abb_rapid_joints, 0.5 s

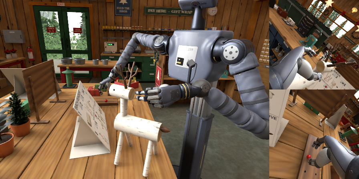R joints 39 100 -87 112 21 -35 103, 344 -559 110, 0 2 -100, 77 -63 -1, 44, tips 15 17 125, 23 76 125, 6 77 125, -10 40 66, -22 39 60. L joints -2 32 -18 141 12 -44 102, 465 91 347, 43 -88 -21, -90 -43 -3, 72, tips 15 -4 124, 24 -90 125, 6 -90 125, -10 -40 66, -22 -40 60. Torso joints 862. Base. Camera 832 552 562, -54 -77 -33, -83 56 2
T_ROB_R: MoveAbsJ [39.1,100.3,-86.6,112.0,20.6,-35.0,102.9], vmax, fine, tool0;
T_ROB_R: g_MoveTo 43.9;
T_ROB_R: Set_thumb [15.1,17.4,124.5];
T_ROB_R: Set_index [23.3,76.1,125.0];
T_ROB_R: Set_middle [6.3,76.6,125.1];
T_ROB_R: Set_ring [-9.5,40.1,65.6];
T_ROB_R: Set_little [-21.6,39.4,60.0];
T_ROB_L: MoveAbsJ [-1.9,32.1,-17.9,140.8,11.9,-43.8,101.8], vmax, fine, tool0;
T_ROB_L: g_MoveTo 71.7;
T_ROB_L: Set_thumb [14.6,-3.6,124.2];
T_ROB_L: Set_index [24.0,-90.3,125.2];
T_ROB_L: Set_middle [6.1,-90.3,125.1];
T_ROB_L: Set_ring [-9.8,-40.1,65.6];
T_ROB_L: Set_little [-21.5,-39.5,59.8];
Set_torso [861.9];
Set_base [0.0,0.0,0.0];

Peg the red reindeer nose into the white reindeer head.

T_ROB_R: MoveAbsJ [38.3,96.7,-91.1,107.5,11.9,-35.1,112.0], vmax, fine, tool0;
T_ROB_R: g_MoveTo 43.8;
T_ROB_R: Set_thumb [14.9,17.1,124.4];
T_ROB_R: Set_index [23.3,75.4,125.0];
T_ROB_R: Set_middle [6.3,75.9,125.0];
T_ROB_R: Set_ring [-9.6,40.2,66.0];
T_ROB_R: Set_little [-21.2,39.4,59.8];
T_ROB_L: MoveAbsJ [-2.0,32.1,-17.9,140.8,11.8,-43.7,101.8], vmax, fine, tool0;
T_ROB_L: Set_thumb [14.7,-3.7,124.2];
T_ROB_L: Set_index [24.0,-90.5,125.1];
T_ROB_L: Set_middle [6.1,-90.1,125.0];
T_ROB_L: Set_ring [-9.8,-40.1,65.8];
T_ROB_L: Set_little [-20.7,-39.4,59.0];
Set_base [0.1,0.0,0.0];
